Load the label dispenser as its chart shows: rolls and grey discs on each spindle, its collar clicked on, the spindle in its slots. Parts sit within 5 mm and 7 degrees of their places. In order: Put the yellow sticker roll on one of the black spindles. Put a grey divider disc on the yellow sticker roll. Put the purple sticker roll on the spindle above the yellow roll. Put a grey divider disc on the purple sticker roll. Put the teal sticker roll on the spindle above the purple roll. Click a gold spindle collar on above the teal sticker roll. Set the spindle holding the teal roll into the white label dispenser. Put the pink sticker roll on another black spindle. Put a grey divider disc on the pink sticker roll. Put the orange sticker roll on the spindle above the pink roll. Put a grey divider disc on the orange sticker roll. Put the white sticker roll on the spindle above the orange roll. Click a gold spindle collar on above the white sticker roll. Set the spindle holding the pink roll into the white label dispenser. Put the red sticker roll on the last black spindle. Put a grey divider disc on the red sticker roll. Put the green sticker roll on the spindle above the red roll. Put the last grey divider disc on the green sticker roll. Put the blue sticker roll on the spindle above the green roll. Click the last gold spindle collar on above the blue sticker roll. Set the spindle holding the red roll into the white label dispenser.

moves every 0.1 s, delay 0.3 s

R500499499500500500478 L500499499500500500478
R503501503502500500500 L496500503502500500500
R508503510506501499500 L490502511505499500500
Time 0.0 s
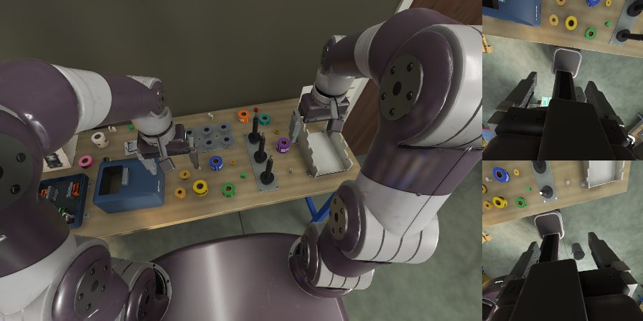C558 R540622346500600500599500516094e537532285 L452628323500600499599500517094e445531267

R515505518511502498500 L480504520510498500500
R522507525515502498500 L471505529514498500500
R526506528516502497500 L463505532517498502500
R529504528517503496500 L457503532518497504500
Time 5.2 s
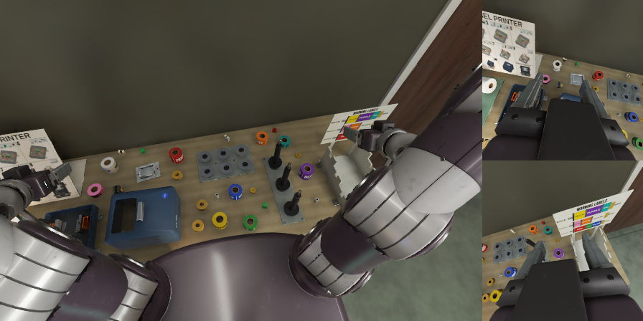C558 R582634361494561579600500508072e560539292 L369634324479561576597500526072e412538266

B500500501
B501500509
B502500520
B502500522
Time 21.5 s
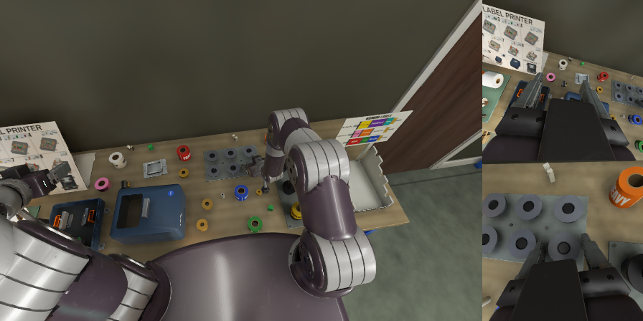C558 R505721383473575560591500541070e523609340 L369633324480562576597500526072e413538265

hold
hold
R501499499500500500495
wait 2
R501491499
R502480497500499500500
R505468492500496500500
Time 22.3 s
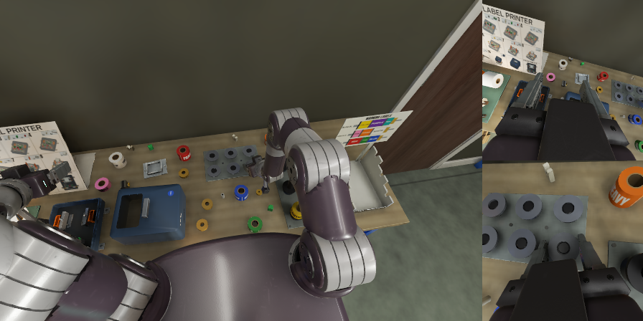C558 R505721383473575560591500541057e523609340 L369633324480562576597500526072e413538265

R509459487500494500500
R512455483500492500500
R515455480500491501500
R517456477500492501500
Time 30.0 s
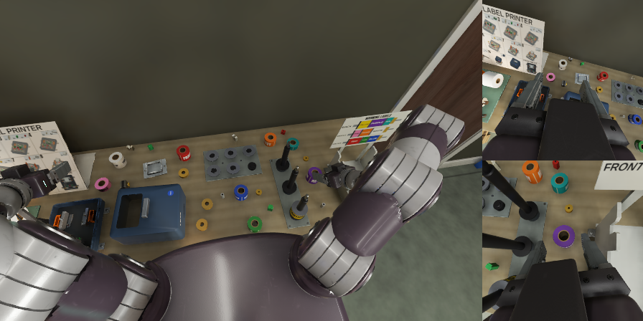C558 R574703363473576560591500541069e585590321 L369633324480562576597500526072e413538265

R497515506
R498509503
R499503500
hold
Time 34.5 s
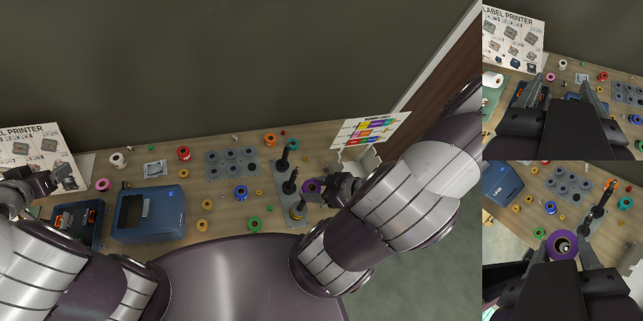C558 R548666327447576538558500581054e574554300 L369634324480562576597500526072e412538266

R504520499504501506500
R503515499503500503500
R501510498
R500507498
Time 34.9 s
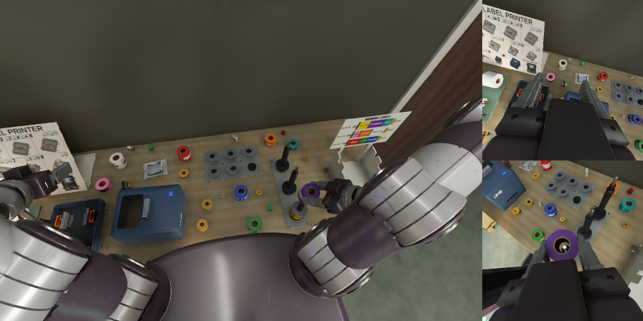C558 R549674327441568542559501581054e583564302 L369634324480562576597500526072e412538266

R499505499
R498503501
R498503502499500499500
R498504501497500496500
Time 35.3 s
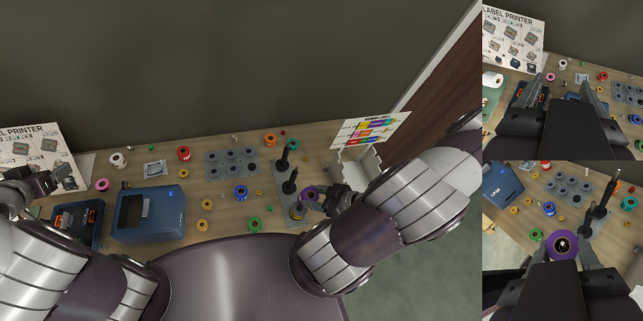C558 R549679327440567543558500581054e588571303 L369634324480562576597500526072e412538266

R499505500495500494500
R499503500497500495500
R499501499499500498500
R500499499
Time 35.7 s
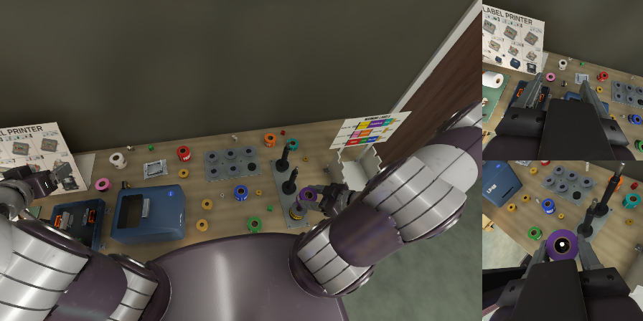C558 R548681327442570541558500581054e586571305 L369634324479562576597500526072e412538266

hold
R500501499
R500507500
R500514500499500499500
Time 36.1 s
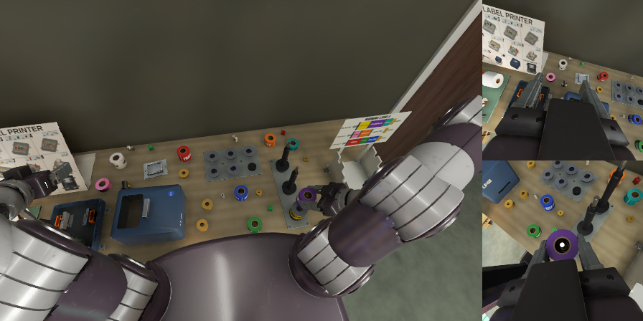C558 R548682328445573540558500581054e584570306 L369635324480562576597500526072e412538266

R501523500499500498500
R501529500499501498500
R501527500499501498500
R501521499499500498500
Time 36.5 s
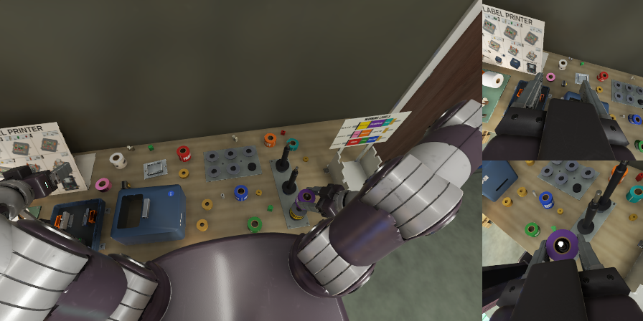C558 R548687328445574539558500581054e585574307 L369634324480562576597500526072e412538266

R501515499
R501510500500500499511
R501505500
hold
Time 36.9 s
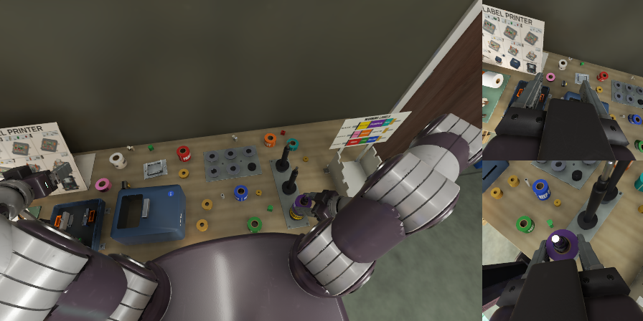C558 R548698328446575538558500581054e587585310 L369634324480562576597500526072e412538266

hold
hold
hold
R504493495
R509485492500500500510
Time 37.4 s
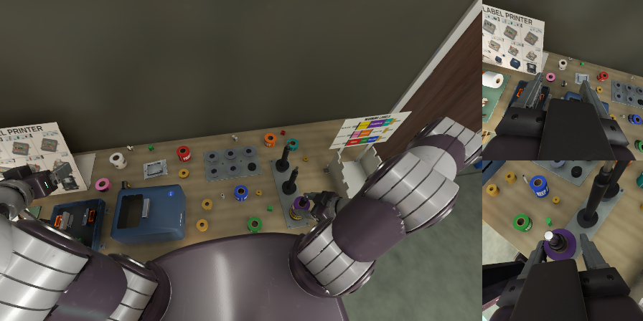C558 R549700328447576538558500581065e587588311 L369634324480562576597500526072e412538266

R508476494
R502469499
R490464508
R478462516
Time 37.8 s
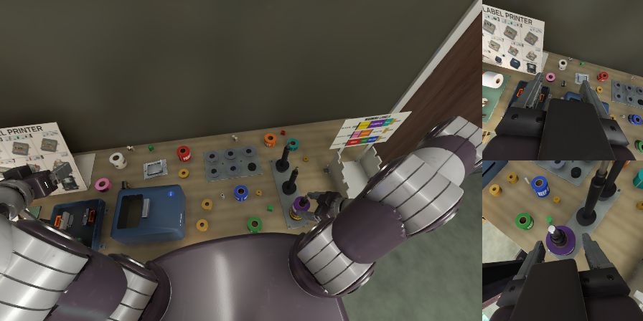C558 R551696326447576538559500581075e589584308 L369634324480562576597500526072e412538266

R470465523
R466471527
R463478530
R461485531
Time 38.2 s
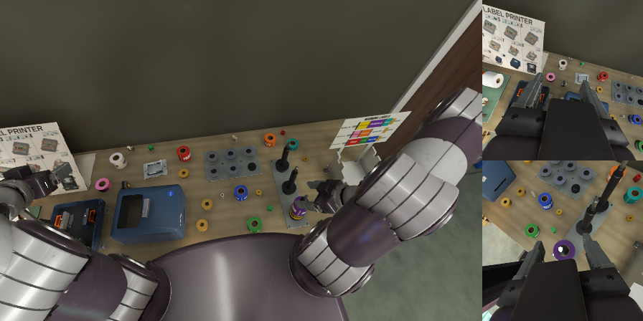C558 R547682329448576538559500581075e580569308 L369634324479561576597500526072e412538266

R460493532
R460501533
R461509532
R462516531
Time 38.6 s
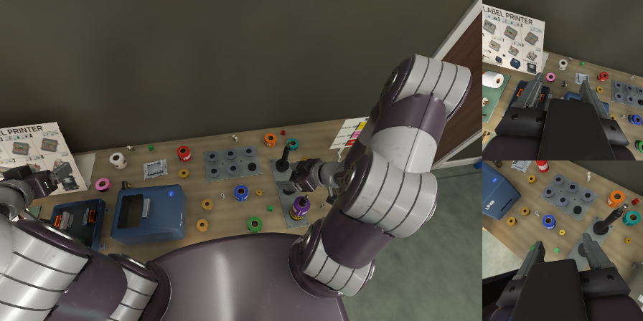C558 R529672344447576538559500581075e560559315 L369635324479562576597500526072e412538266

R464522529500500500500
R466526528
R468531526
R470535523
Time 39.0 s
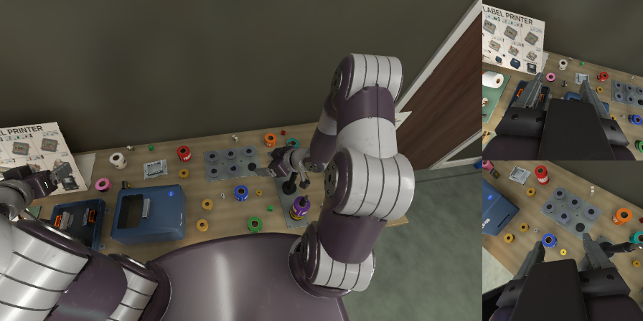C558 R512677358447576538558500581075e544564324 L369635324479562576597500526072e412538266

R474536520
R479535517
R485527511
R490518507
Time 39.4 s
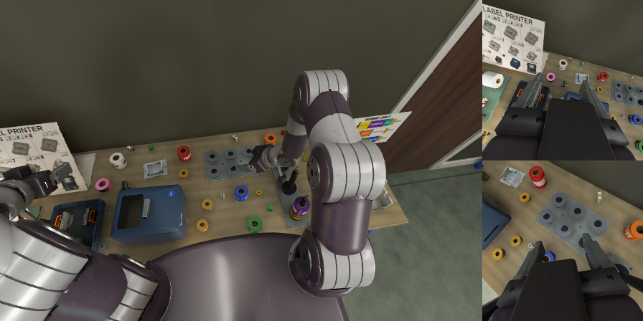C558 R498692369447576538558501581075e532577333 L369635324480562576597500526072e413538266

R495508503
R500502500
hold
hold
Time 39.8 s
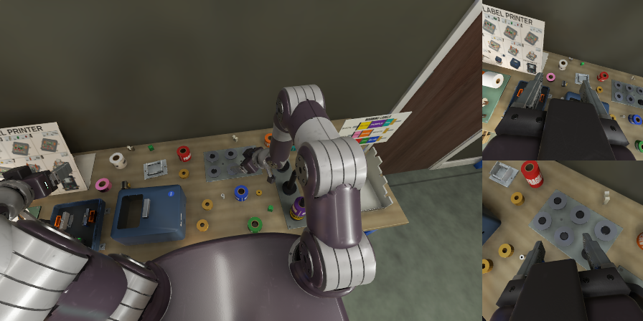C558 R491702374447576538558500581075e526590338 L369635324480562576597500526072e413538265

hold
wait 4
R498508501
R494517504
R489526508
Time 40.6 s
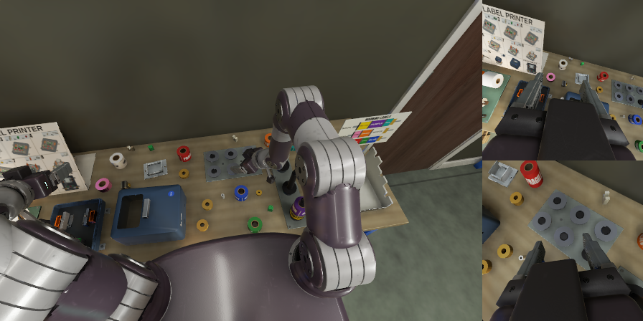C558 R491703374447576538559500581075e525591338 L369635324480562576597500526072e413538265

R487531509
R489528507
R492522505
R495516504
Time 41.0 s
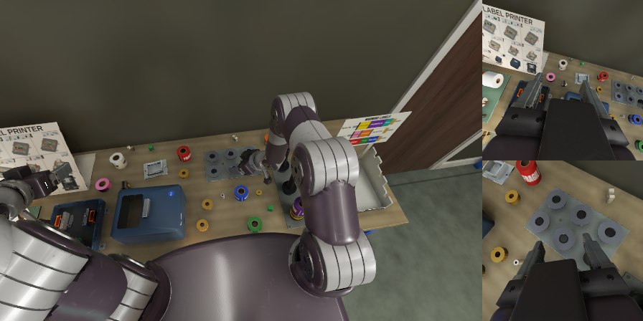C558 R488710376447576538558500581075e523598340 L369635324480562576597500526072e412538266

R496511503
R498506501
hold
hold
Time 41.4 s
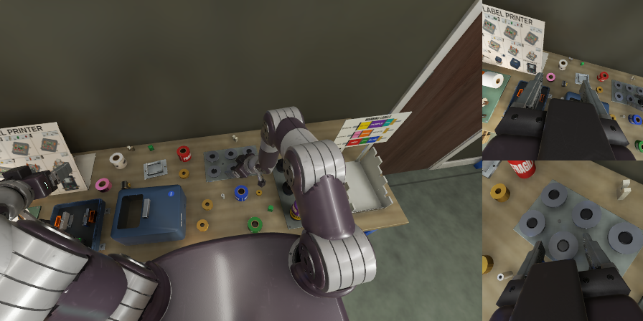C558 R484721379447576538558500581075e520610340 L369635324480562576597500526072e413538265

R501499500500500500478
hold
hold
hold
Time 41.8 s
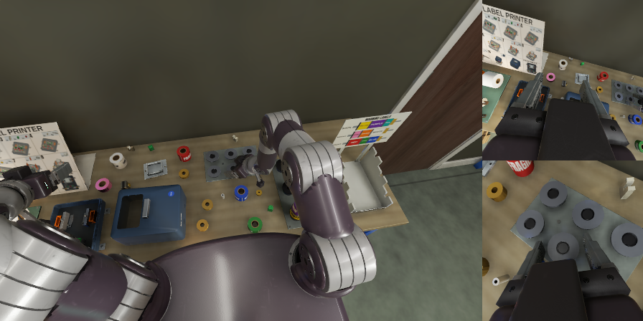C558 R483722379447576538558500581075e519611340 L369635324480562576597500526072e413538265

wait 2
R501491498
R502481497
R506469495
R510460492
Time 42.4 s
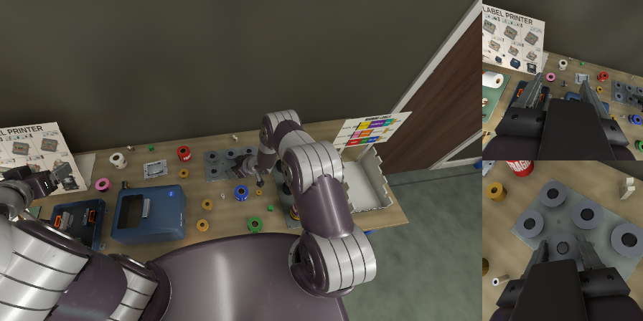C558 R483722379447576538558500581057e519611340 L369635324480562576597500526072e413538265

R515457487
R521457483
R525459479
R528463477
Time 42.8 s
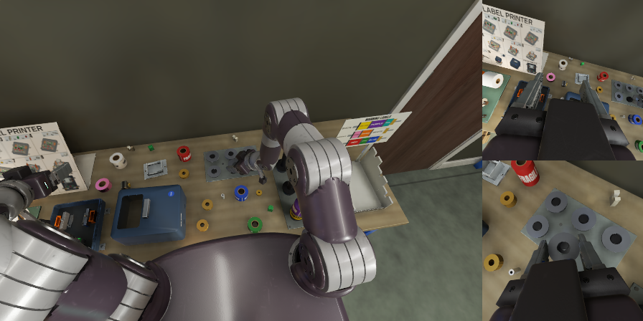C558 R486710377447576538559500581057e521599339 L369635324480562576597500526072e413538265

R530466475
R532468474500500501500
R533472472
R534475471
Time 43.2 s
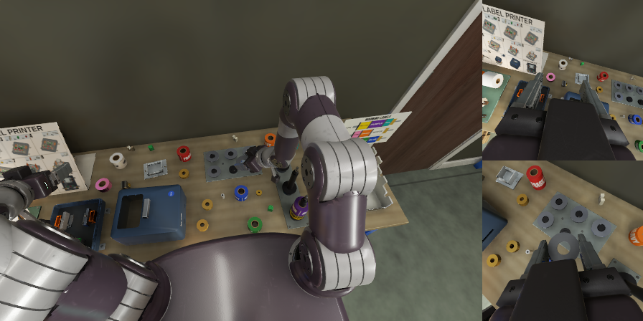C558 R496693369447576539559500581057e529580334 L369635324480562576597500526072e412538266

R536478470
R537480469
R537484469
R538487468
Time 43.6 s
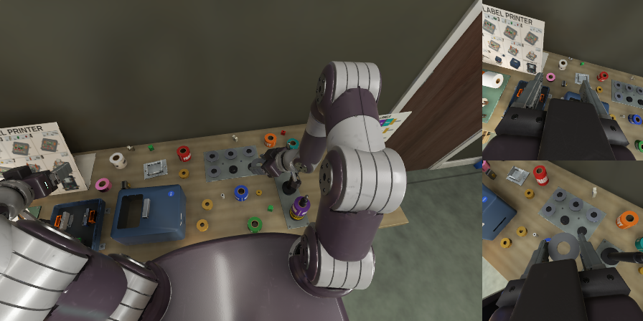C558 R511680358447575539559500581057e542568326 L369635324480562576597500526072e412538266

R539491468
R539496468
R536501470500500500500
R533504473
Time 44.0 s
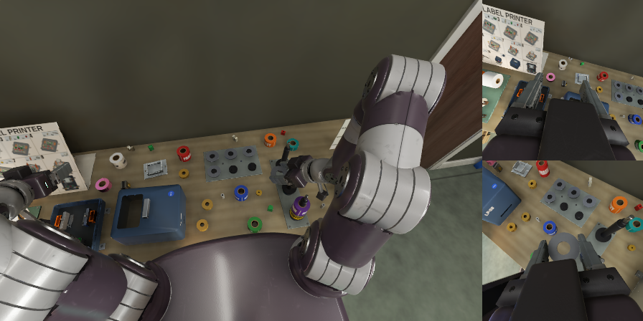C558 R527673344447575539559500581057e557560317 L369635324480562576597500526072e412538266

R525505479
R517505486
R508503493
hold
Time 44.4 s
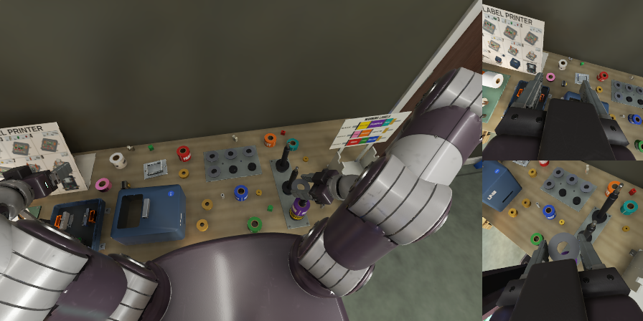C558 R543673332447575539559500581057e573560307 L369634324480562576597500526072e412538266

hold
hold
hold
R500509500501500503500
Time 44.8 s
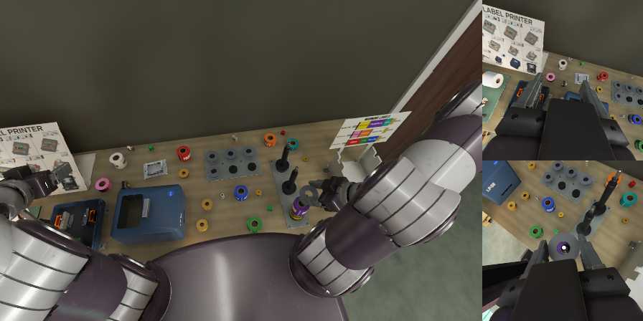C558 R548674328447576539559500581057e578561304 L369634324480562576597500526072e412538266

R500518500503500506500
R500521500504500506500
R501519500504501505500
R501515499503501503500
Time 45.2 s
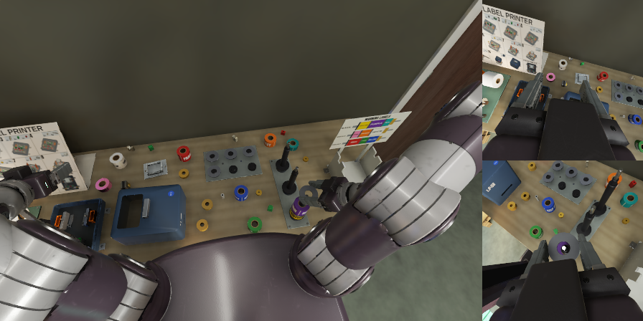C558 R548676328446575539559501581057e580563305 L369635324480562576597500526072e412538266

R502510498501500501500
R501507498
R500505499
R498504501
